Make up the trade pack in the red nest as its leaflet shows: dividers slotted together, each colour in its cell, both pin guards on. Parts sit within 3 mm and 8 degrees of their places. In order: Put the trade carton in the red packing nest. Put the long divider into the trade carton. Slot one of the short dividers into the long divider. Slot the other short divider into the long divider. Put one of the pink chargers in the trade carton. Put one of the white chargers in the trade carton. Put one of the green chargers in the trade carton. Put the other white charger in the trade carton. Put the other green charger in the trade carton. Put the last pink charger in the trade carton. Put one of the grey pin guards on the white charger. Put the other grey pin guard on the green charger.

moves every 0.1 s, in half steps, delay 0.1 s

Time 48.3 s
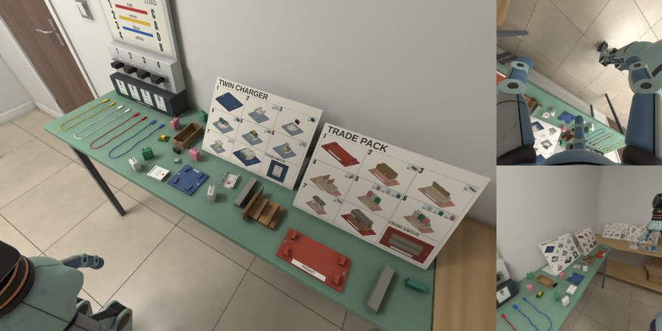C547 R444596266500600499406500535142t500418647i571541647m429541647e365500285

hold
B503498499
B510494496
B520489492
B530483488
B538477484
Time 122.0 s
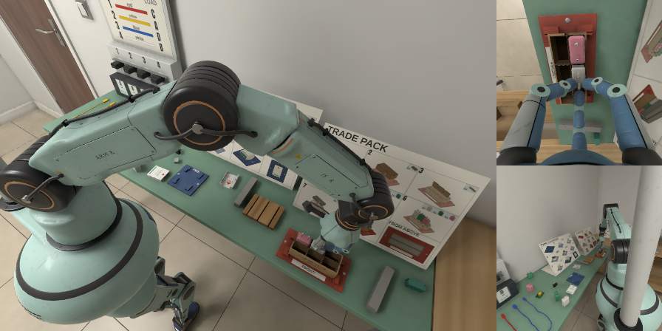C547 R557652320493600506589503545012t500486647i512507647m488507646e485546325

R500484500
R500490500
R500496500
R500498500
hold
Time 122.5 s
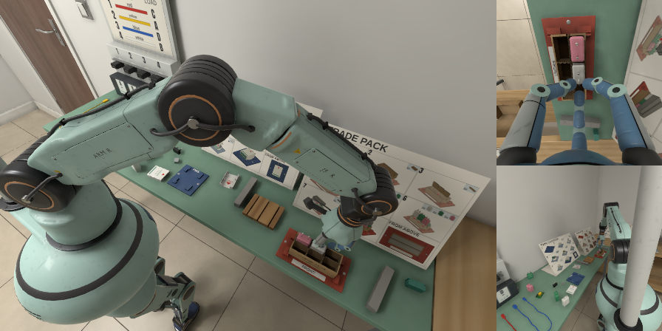C547 R557649320493600506589503545012t500486647i512507647m488507646e485545325

hold
hold
R500484500500496500500t500498500i501501500m498501501
R500466500500492500500
R500444502498482500500
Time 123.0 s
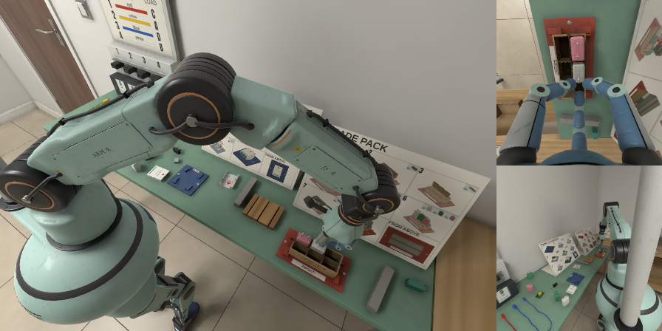C547 R557645320493600506588503548014t500485647i513508647m487508647e484543325

R497422505498474500500i501500500
R491402514498468500500
R484390525498462500500
R473396541498460502500
R461410559498460502500
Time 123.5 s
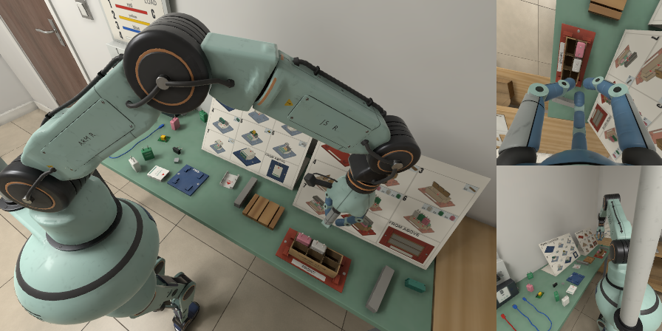C547 R553619326493600502568504573015t500484647i514508647m486508647e475530329

R448438579498460500500
R441468594498460500500
R435486601498460500500
R435496601498460500500
R435500601498460498500
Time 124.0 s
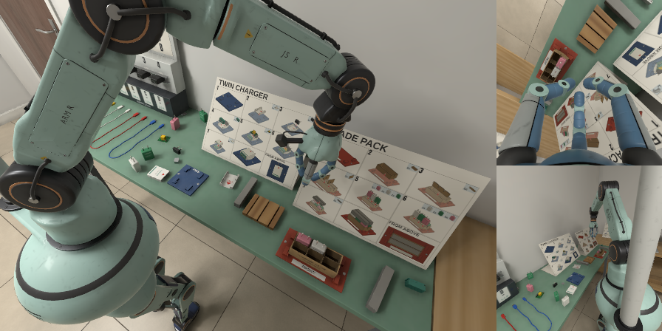C547 R537610351495600497536505593015t500484647i514508647m486508647e460516341

R433500602500460498500
R433498600500460500500
R435498601500460500500
R435500601500460498500
R433500600500460498500
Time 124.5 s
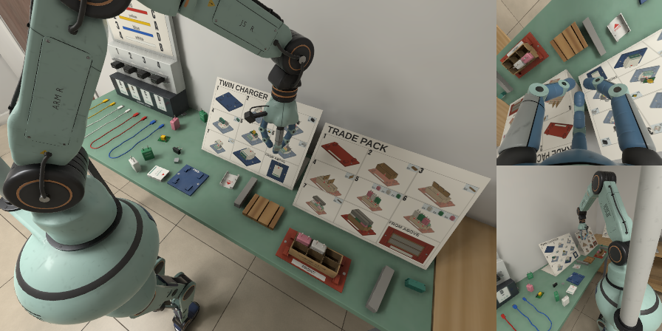C547 R519610379499600494498506600015t500484647i514508647m486508647e447510352

R433500600500460498500
R435500603500460498500
R435498601500460498500
R433498600502460498500
R433500600502460498500
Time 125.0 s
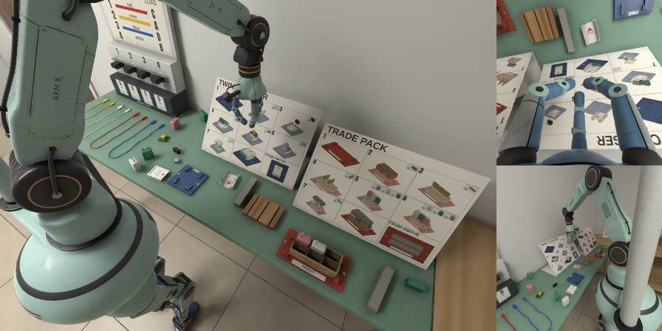C547 R501610407504600494460507592015t500484647i514508647m486508647e438509361

R436500599502460498500
R435500601502460498500
R435500603502460498500
R435500601502460498500
R436500599502460498500
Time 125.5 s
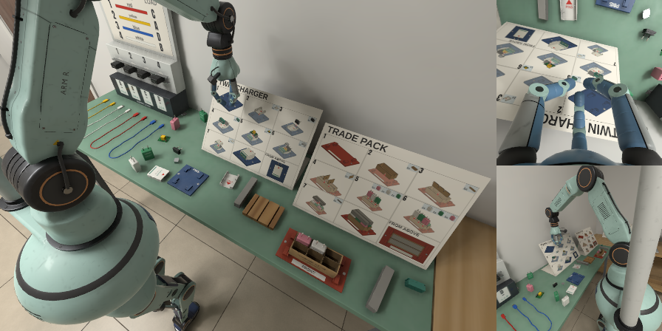C547 R483610435508600497429508570015t500484647i514508647m486508647e432512372

R435500601502460498500
R435500601504460499500
R435500601504460499500
R435500601504460499500
R436506599504460499500
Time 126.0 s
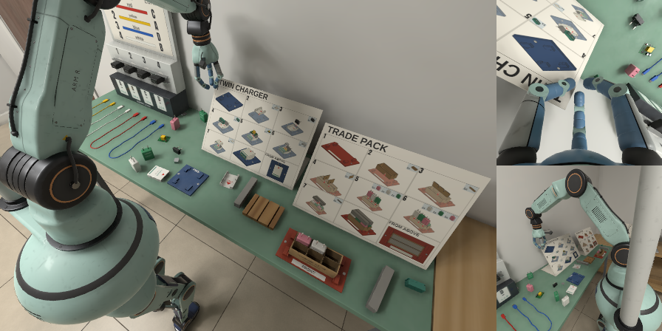C547 R465609464510599503408508538015t500484647i514508647m486508647e427519385

R438518597504458499500
R444544588504460499500
R451572575504460501500
R466596552504460501500
R481608533504460499500
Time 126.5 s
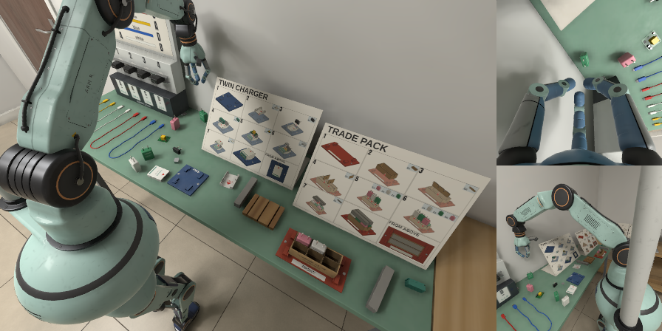C547 R450624486508599508400508501015t500484647i514508647m486508647e424534401

R490596516504466499500
R497574505504476501500
R502550500502486500500
R502532498502494500500
R500516498
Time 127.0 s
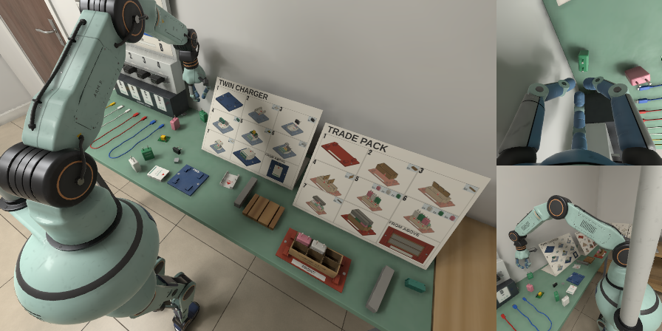C547 R449642488507599512402509481015t500484647i514508647m486508647e425541405

R500508498
hold
R500502500
hold
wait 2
R502514500500498500500
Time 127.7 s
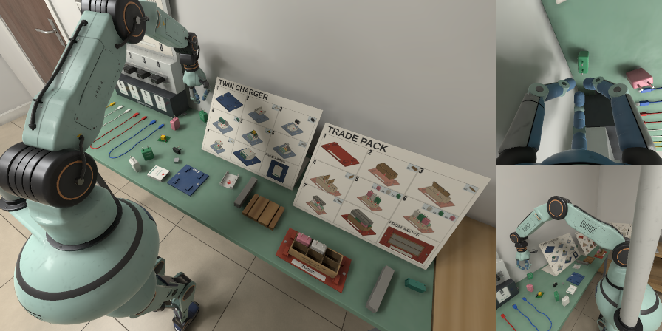C547 R449643488506599512402509481015t500484647i514508647m486508647e425541405

R504530499498496498500
R502544498498496498500
R500548500
R500540500500498500500
R500526500
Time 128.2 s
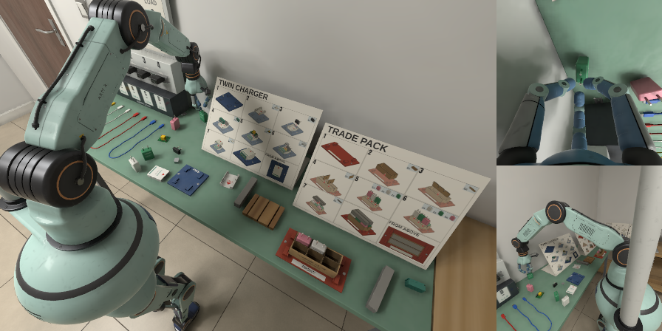C547 R449654488507599512403509478015t500484647i514508647m486508647e426547408

R500514500
R500508500
hold
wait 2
Rt500505500i496497500m505497500
hold
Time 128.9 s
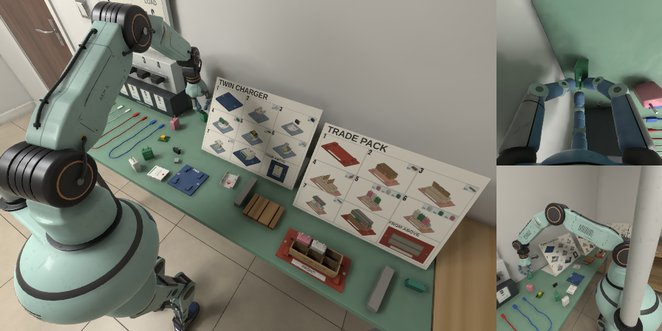C547 R449656488507599512403510478015t500485647i514508647m486508647e426548409

Rt500505500i495497500m505497500
Rt500505500i495498500m505497499
Rt500505500i495498500m505497500
Rt500505500i495497500m505497500
Rt500502499i496498498m503498498
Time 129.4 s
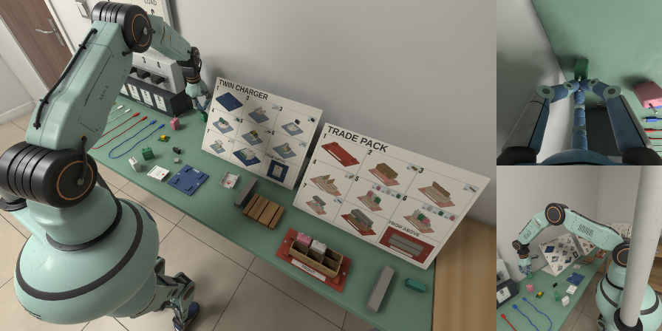C547 R449656488507599512403510478001t500492647i508505648m492504648e426548409

Rt500504497i493496495m506496495
R500502500
Ri495497496m506497496
hold
R500492500
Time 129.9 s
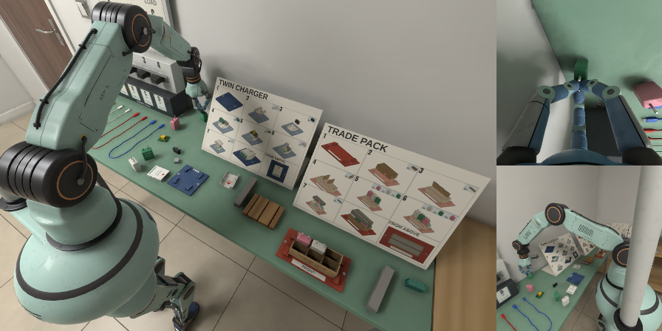C547 R449656488507599512403509478000t500492646i507504646m493504646e426548409

R500478500
R501456496500502500500
R500436492500506500500
R504424470500516500500
R508432434498530500500
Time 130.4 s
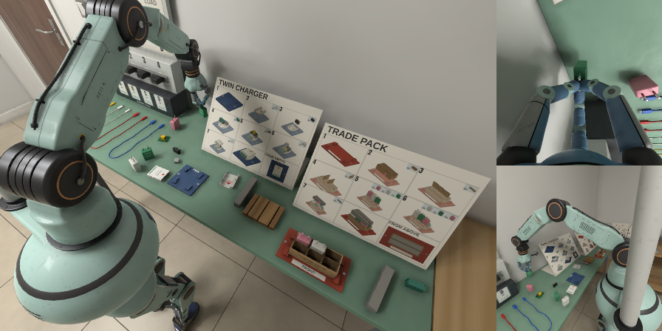C547 R449645486508599512402510482000t500492646i508504646m493504646e425539404

R510448406498540500500
R511472390498542500500
R515488383498542500500
R515496383498542500500
R515500383498542500500
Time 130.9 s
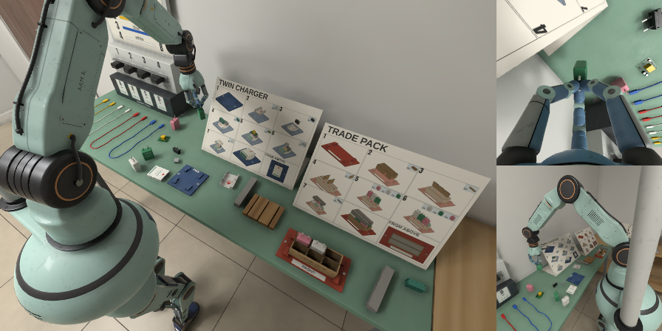C547 R453635459512599508402510518000t500492646i508504646m493504646e424519386

R513500382498542500500i495496497m505498497
R515500381496542501500
R515500383496542501500
R517500385498542500500
R521498384498542500500
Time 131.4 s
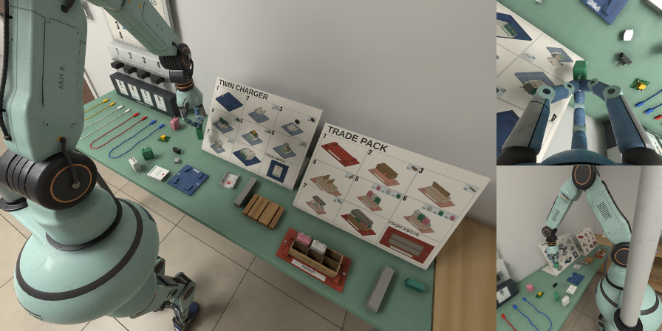C547 R457635426513599502417510555000t500492646i508504646m493504646e423508370

R527498383496542501500
R533500386496542501500
R538500390498542500500
R545500393498542500500
R553500395496542499500
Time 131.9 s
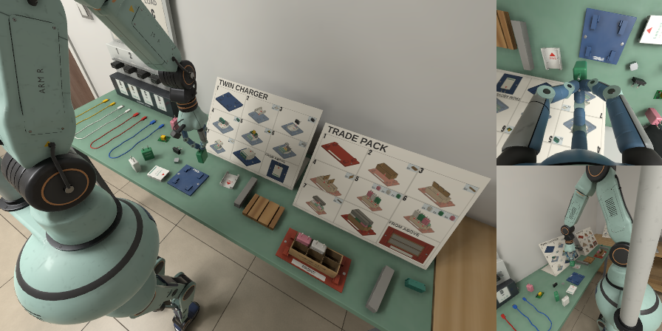C547 R465635395513599497445510583000t500492646i508504646m494504646e425503355

R561500398496542499500
R566498404498542500500
R571498407498542500500
R578500412498542500500
R585500418498542500500
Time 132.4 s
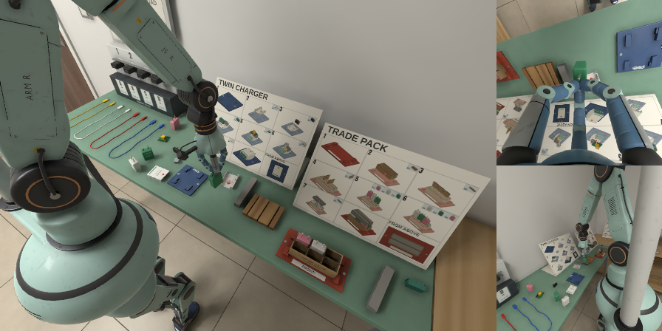C547 R483635368509599492481510598000t500492646i508504646m494504646e432503348

R590498423496542499500i494498497m504497498
R596500426496542501500
R601500432498542500500
R606500437498542500500
R607500439498542500500
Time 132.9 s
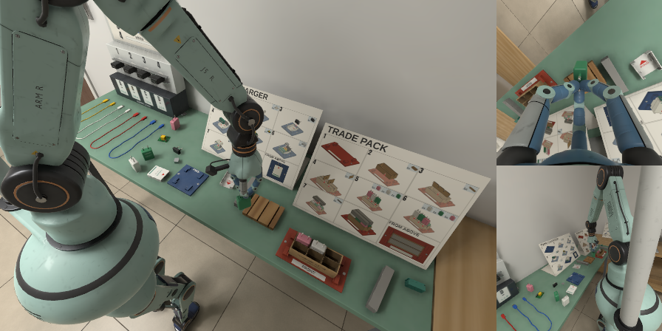C547 R508634347504599488521511597000t500493646i507505646m493504646e449509343

R609500441498542500500
R608500445498542500500
R606500445498542498500
R608500443498542498500
R608500445500542500500
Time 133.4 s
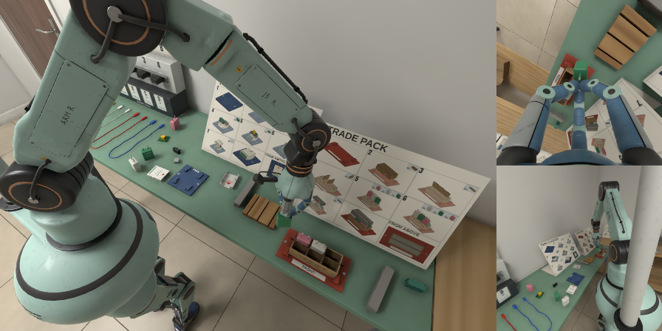C547 R537634331498599487557512581000t500493646i507505646m493504646e469524336

R605502447500542500500
R606504445498540498500i495496498m505498498
R594508451498536498500
R573514463500530498500
R546520477500520498500
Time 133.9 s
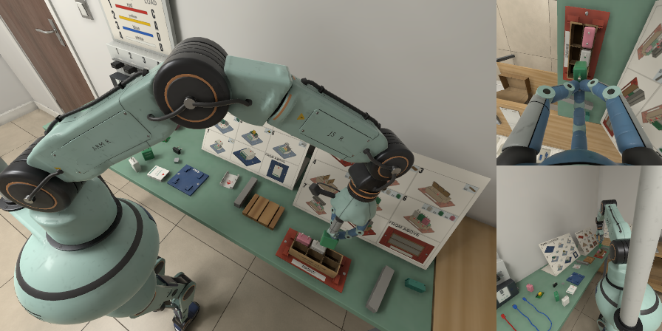C547 R564635317492599489583513555000t500492646i508504647m493504647e487548328

R521522490
R504518499
R500510500
R500504500
R500502500
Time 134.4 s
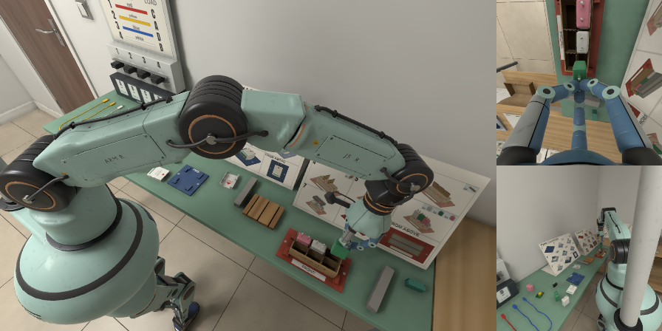C547 R568640315492599489586512550000t500492646i508504647m493504647e489553327

hold
hold
hold
hold
R498502500502502500500
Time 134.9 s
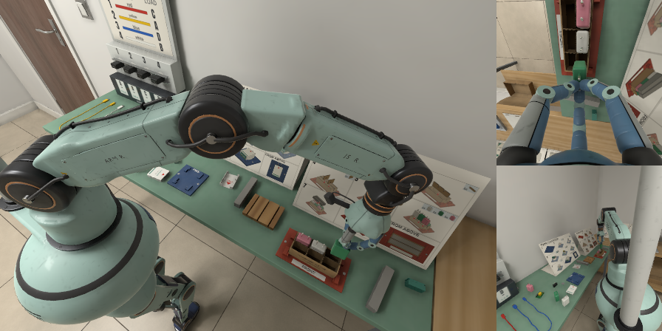C547 R568640315493599489586512550000t500492646i508504647m493504647e489553327

R497502497506504499500
R495502495513506499500
R495506493515506499500
R495516495510504500500i494497496
R498524498506502499500
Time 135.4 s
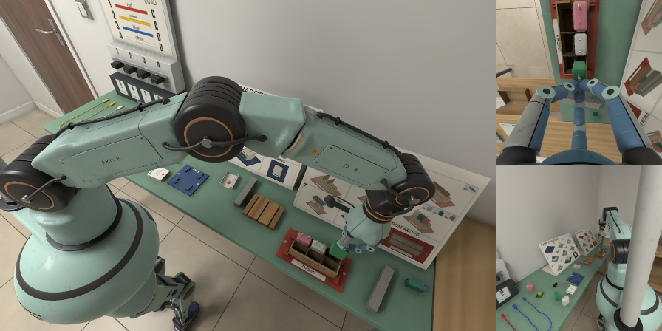C547 R567642314493600499588507547000t500492646i508504647m493504647e489553324

R500526500
R500526500
R500526500
R498526500
R500526500
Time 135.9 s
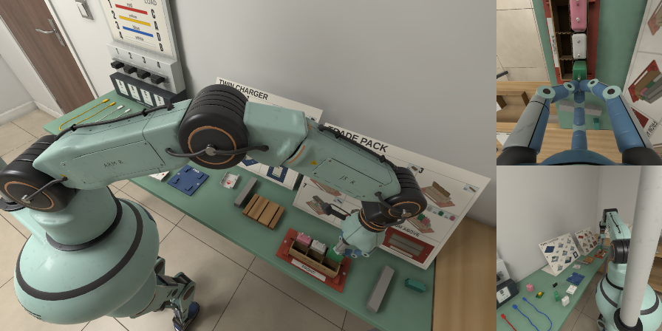C547 R566649314493600500588506546000t500493646i507504647m493504647e490556323

R500522500
R500518500
R500514500
R500510500
R500506500
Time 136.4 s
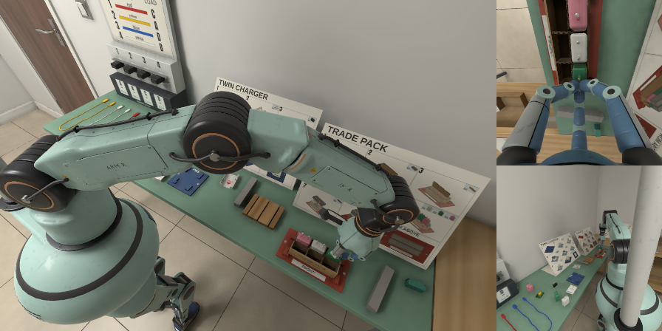C547 R567654314493600500588506546000t500493646i507504647m493504647e491558323

R500504500
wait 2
Rt500503499i496497498m504498498
Rt500501499i499499499m501499499
Rt500499500i501501500m499501500
Rt500497500i502502500m497502500
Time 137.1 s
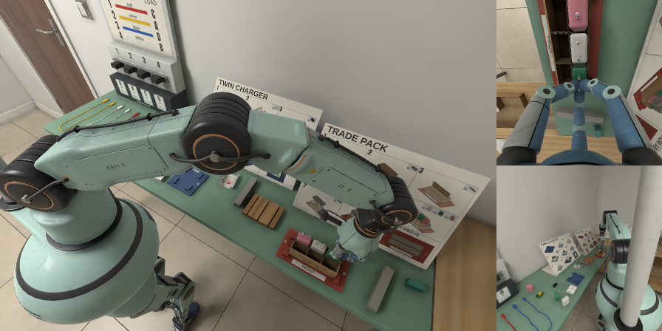C547 R566654314493600500588506546001t500492646i508504647m493504647e491558323

Rt500495500i504503500m496503500
hold
Ri502501500m497502500
hold
Rt500499500m499500500
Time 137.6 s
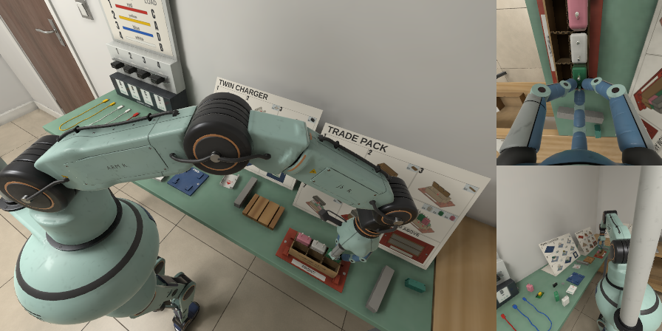C547 R567654314493600500588506546011t500487646i512507647m488507646e491558323

R500496500
R500492500
R500486500
R500480500
R500480500
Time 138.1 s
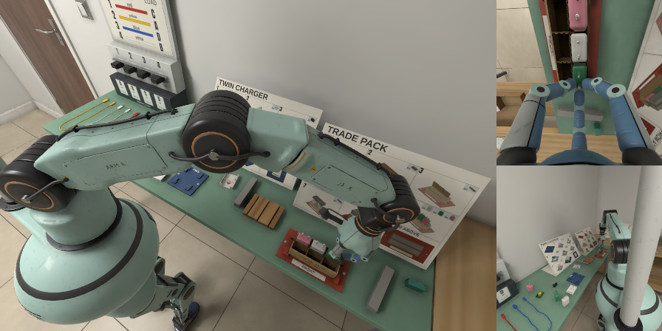C547 R567651314493600500588506546011t500486646i512507647m488507646e490557323

R500486500
R500492500
R500496500
R500498500
hold
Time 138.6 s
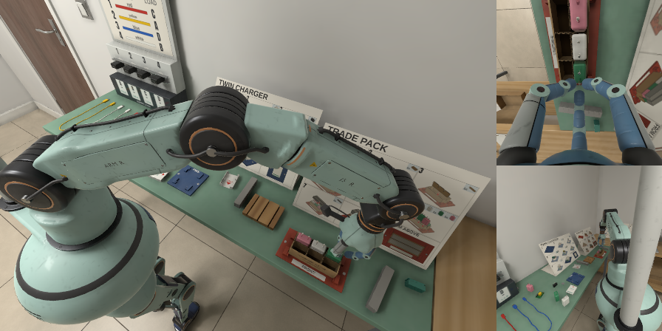C547 R567649314493600500588506546011t500486646i512507647m488507646e490556323

hold
R493488505500496500500t500498500i502501500m498501500
R485478511500490500500
R465476527500480500500
R444482543500470500500
R422486557500462500500
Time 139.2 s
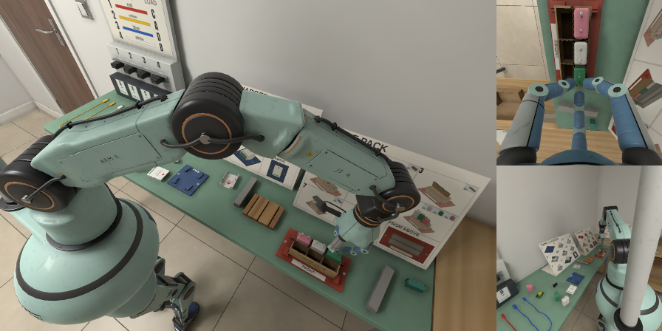C547 R561645319494600499582506556015t500484646i513508647m486508646e485544327

R410490565500456500500
R408494568500452500500
R408496568502452502500
R405498570502452502500
R405498570502452500500
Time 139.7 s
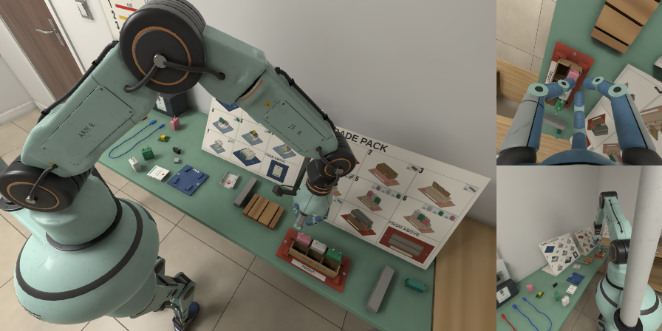C547 R537643337495600497551505586015t500484646i514508647m486508646e470525338

R408496568502452500500
R406496568502452502500
R404498565500454502500
R405498563502454500500
R403496561502452500500
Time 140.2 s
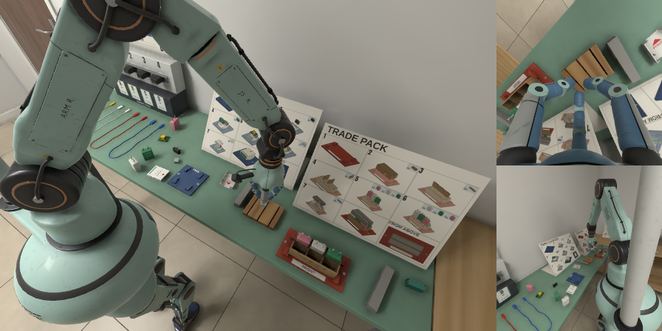C547 R510643355498600495508505600015t500484646i514508647m486508646e454513347

R402496559502452502500
R400498558502454502500
R400498556502454500500
R398498554502452500500
R397496552502452502500
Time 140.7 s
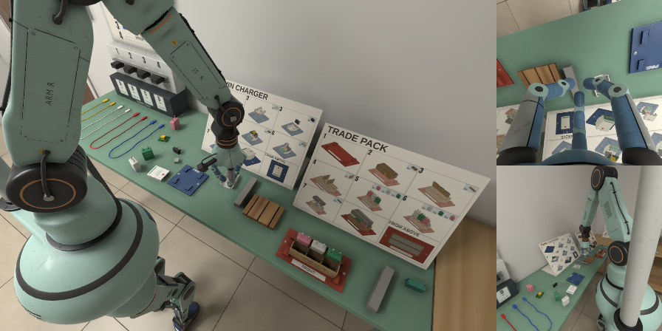C547 R483642372501600496463504593015t500484646i514508647m486508646e438506353

R395496549503452503500
R398498548503454503500
R396498545502454502500
R394498545502452502500
R393496542502452502500
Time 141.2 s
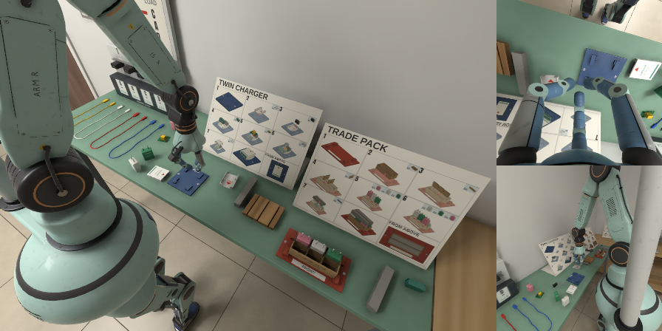C547 R454641385502600497426504567015t500484646i514508647m486508646e423502355

R391498540501452504500
R391498540503452505500
R393498540503454505500
R393496540501454504500
R391498540501454504500
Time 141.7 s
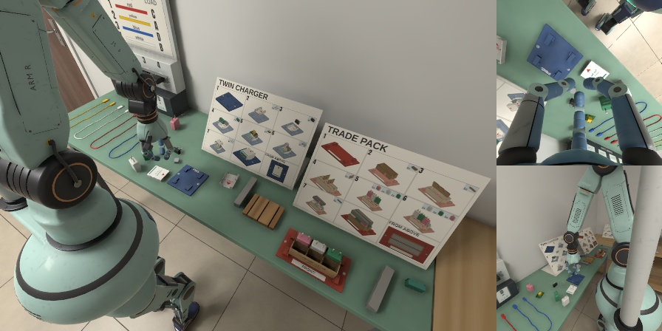C547 R424640396502600499404502527015t500484646i514508647m486508646e411501357

R389500540501452504500
R396502539501454504500
R411506534501462504500
R435510527501472504500
R462516516502482502500
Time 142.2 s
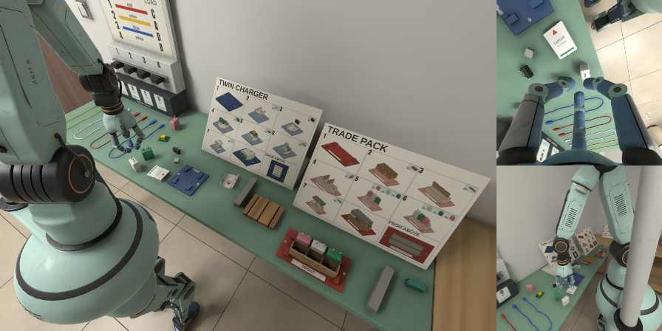C547 R397641405501600499401501486015t500484646i514508647m486508646e402503364

R486518507
R497514503500498502500
R500508502
hold
R500502500
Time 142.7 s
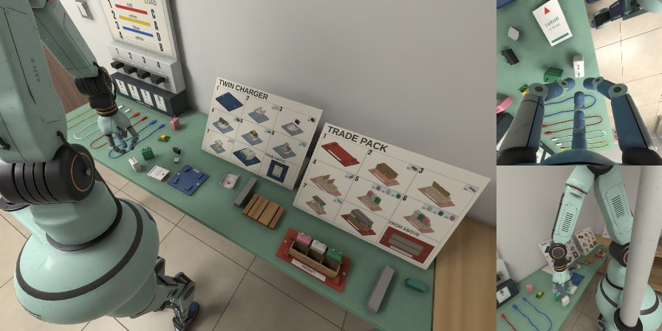C547 R393644407500600500402500480015t500484646i514508647m486508646e401505367

hold
hold
hold
R498512502500498500500
R497528505500494500500
R499538506500492500500
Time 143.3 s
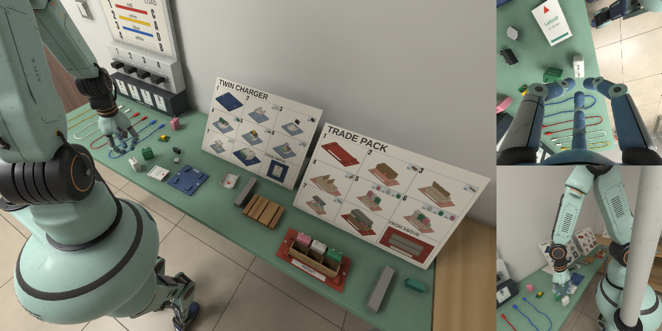C547 R393646407500600500402500479015t500484646i514508647m486508646e401506371

R500542502502494500500
R500536500
R500524498
R500514500
R500506500
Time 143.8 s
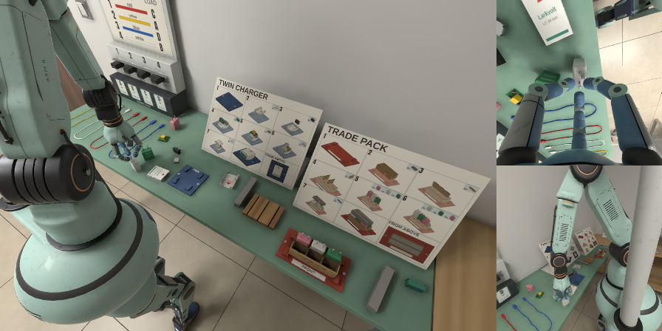C547 R393656407500600500403500475015t500484646i514508647m486508646e400511379

R500502500
hold
hold
Rt500505500i496497500m504498500
hold
Rt500505500i495497500m504497500
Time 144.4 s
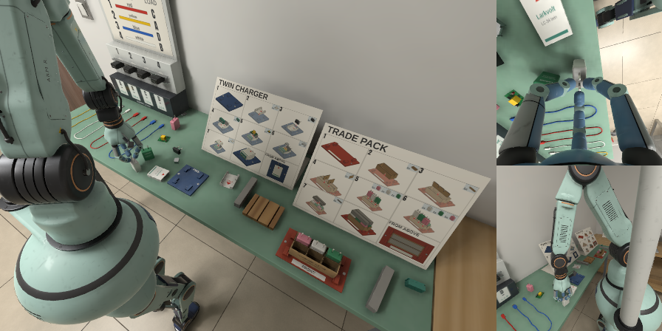C547 R393656408500600500403500475009t500488647i511506647m489507647e400511379

Rt500505500i495497500m504497500
Rt500505500i495498500m504497500
Rt500505500i495497500m505498500
Rt500499500i499500499m505497500
Rt500503498i494496496m505497497
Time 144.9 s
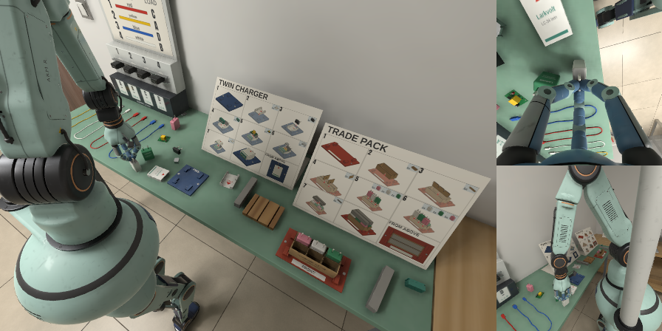C547 R393656408500600500403500475001t500492647i507505648m493504648e400511379

Rt500505497i493495495m506497495
Rt500505498i494497497m503499497
Rt500504498i495497497
hold
Rm504498498
R500498500
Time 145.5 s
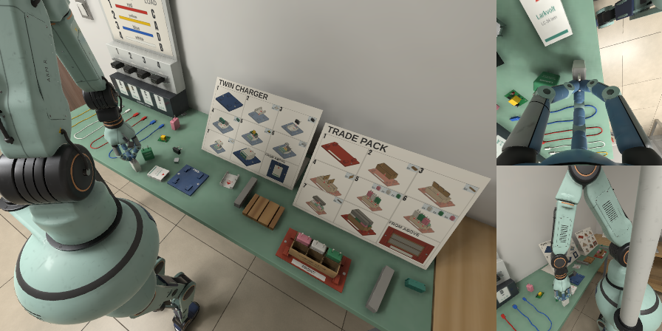C547 R393656408500600500403500475000t500492647i507504647m493504647e400511379

R500484500
R500468500
R502444498500504500500
R511426494498514500500
R536418483498530500500
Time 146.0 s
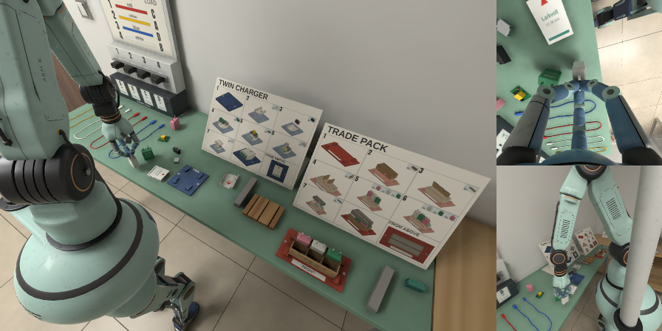C547 R394647407500600500402500478000t500492647i507504647m493504647e402504367

R564422471498546500500i495496497m505497497
R586446459498554500500t500504498
R600474452498554500500i494495497
R607490449498556500500
R609498450498556498500
